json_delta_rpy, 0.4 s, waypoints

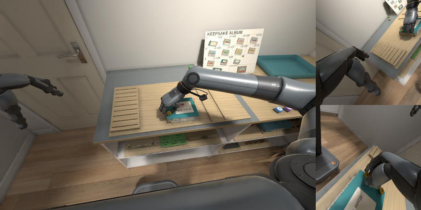R 453 -115 83, 0 1 -100, -17 99 1, 15, tips 17 31 123, 25 63 124, 6 60 125, -13 42 58. L 373 294 307, 0 1 -100, -94 34 0, 96, tips 17 13 122, 29 -106 123, 6 -107 125, -18 -107 121. Base. Head -8 52. Camera 125 -10 575, 61 -9 -79, -14 -99 0

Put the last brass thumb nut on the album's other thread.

{"right": {"position": {"x": 0.0, "y": 0.0, "z": -4.0}, "grip": 0.00, "thumb": {"thumb_x": 0.9, "thumb_y": 5.8, "thumb_z": -0.7}, "index": {"index_x": 0.0, "index_y": -2.7, "index_z": -0.7}, "middle": {"middle_x": 0.0, "middle_y": -3.1, "middle_z": -1.5}, "ring": {"ring_x": 0.1, "ring_y": 0.0, "ring_z": -0.1}}, "left": {"position": {"x": -0.1, "y": 0.0, "z": -0.6}, "thumb": {"thumb_x": -0.1, "thumb_y": -0.1, "thumb_z": 0.0}, "index": {"index_x": 0.0, "index_y": 0.1, "index_z": 0.0}, "middle": {"middle_x": 0.0, "middle_y": 0.1, "middle_z": 0.0}, "ring": {"ring_x": 0.0, "ring_y": -0.1, "ring_z": 0.0}}}
